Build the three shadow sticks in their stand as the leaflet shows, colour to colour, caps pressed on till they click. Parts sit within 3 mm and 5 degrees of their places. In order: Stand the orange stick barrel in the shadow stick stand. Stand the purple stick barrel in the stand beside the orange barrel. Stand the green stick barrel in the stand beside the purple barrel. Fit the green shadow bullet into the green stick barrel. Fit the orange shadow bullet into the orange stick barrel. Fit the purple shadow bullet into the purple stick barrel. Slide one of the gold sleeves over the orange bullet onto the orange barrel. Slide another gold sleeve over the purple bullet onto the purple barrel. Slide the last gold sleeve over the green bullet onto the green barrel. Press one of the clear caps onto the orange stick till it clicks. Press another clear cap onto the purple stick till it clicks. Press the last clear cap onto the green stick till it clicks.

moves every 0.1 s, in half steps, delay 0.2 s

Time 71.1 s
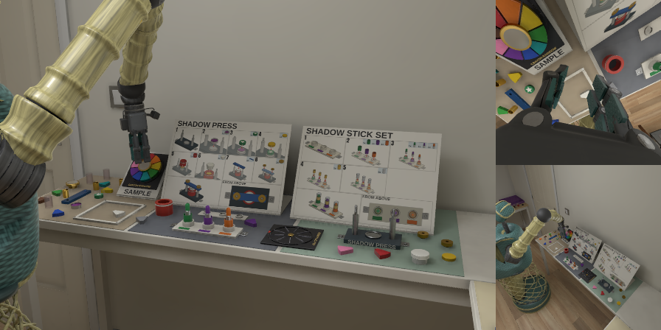C515 R406599657507600500532498405046e430473566

R426492575502532496500
R426496575501532498500
R428502579503530499500e424522565
R433512579503528499500e437534565
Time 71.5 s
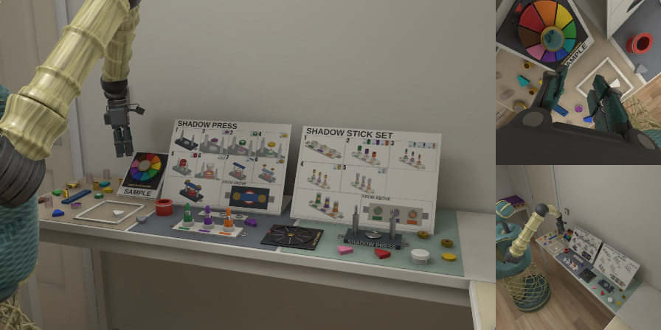C515 R390598673510600498507498400046e412475581

R444526579501528498500e469560572
R454544580501526498500e505586576
R475564575501524498500e531604573
R493576565503522499500e539610566
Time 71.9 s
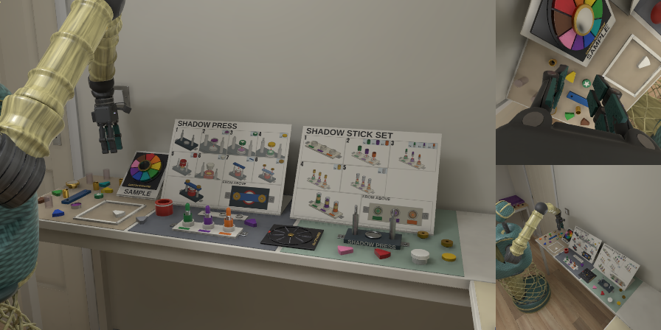C515 R376601690511599497485498401046e404487596

R509582551503520499500e526592552
R518578536503516499500e521576539
R520558523503510499500e528562525
R516538512503506499500e523542513
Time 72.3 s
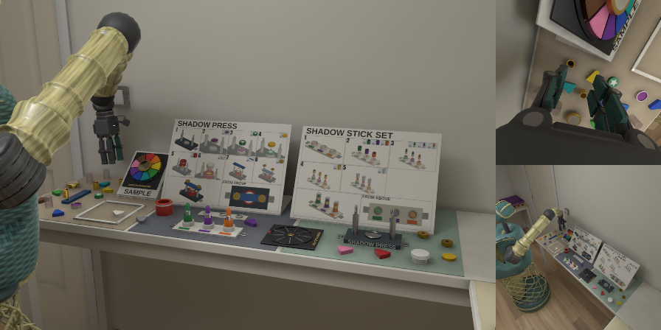C515 R375618703511599495469499405046e410508608

R512518503
hold
hold
hold
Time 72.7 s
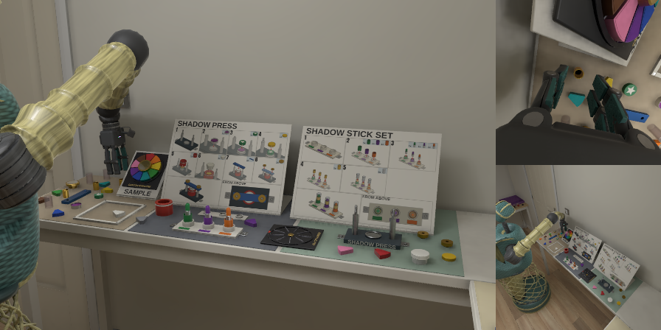C515 R377625706511599496466500406046e413513610

hold
R500500500
R503506499
R509516500
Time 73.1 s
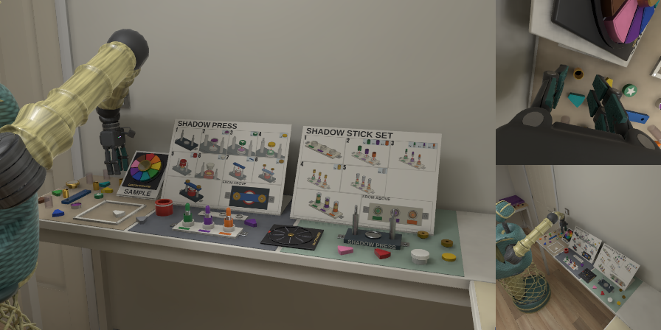C515 R377625706511599496466500406046e413513610

R513526500
R512534497
R508536497e507520508
R505530498e505518507
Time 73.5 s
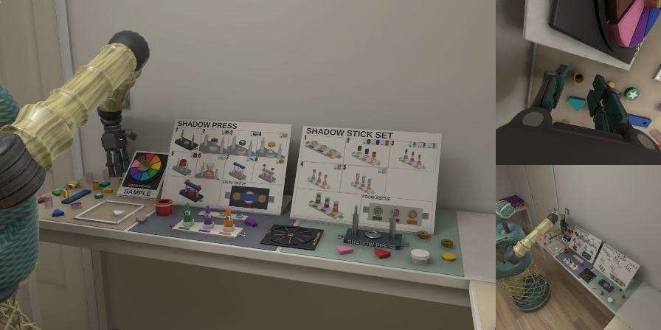C515 R379629706511599496466500406046e414516611

R503522499e502514505
R501512498
R500506500
hold
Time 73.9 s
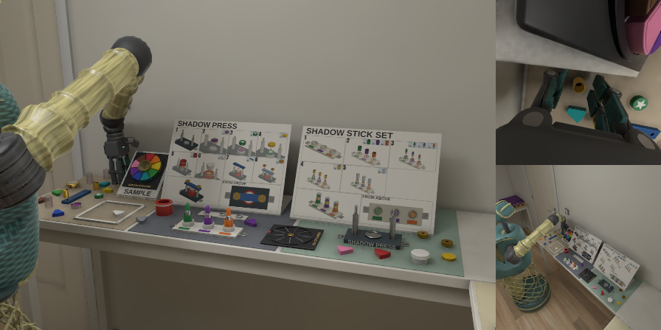C515 R380635705511599496466500406046e414519612

R500500500
R500498500500500500467
hold
hold
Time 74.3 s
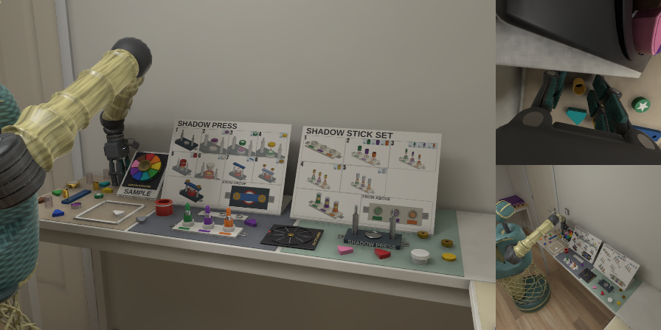C515 R380635705511599496466500406046e414519612

hold
hold
hold
hold
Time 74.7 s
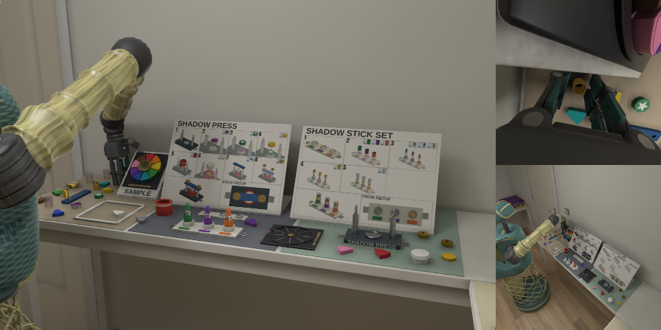C515 R380635705511599496466500406019e414519612

hold
R500500500500500500492
hold
hold
R500486500
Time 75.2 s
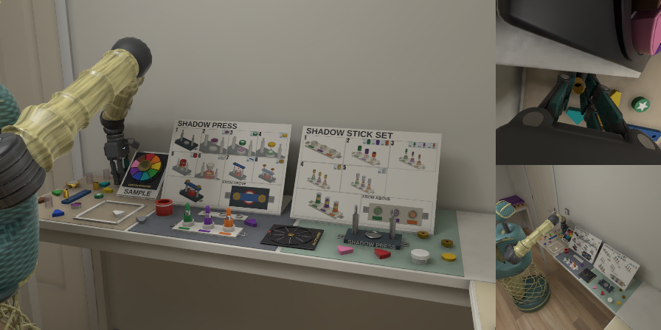C515 R380635705511599496466500406019e414519612

R499470497
R497454492500498500500
R493446483e504464482
R483446461498492499500e511454472
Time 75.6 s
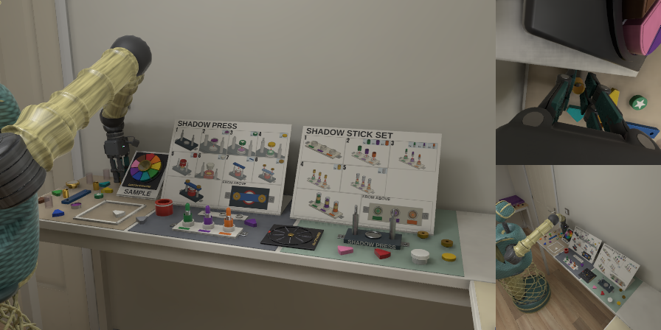C515 R380631705511599496466500406019e414515610

R473454436498486499500e514442462
R471454417500484500500e516432452
R475454405500480500500e521430443
R486456402500478500500e530436439
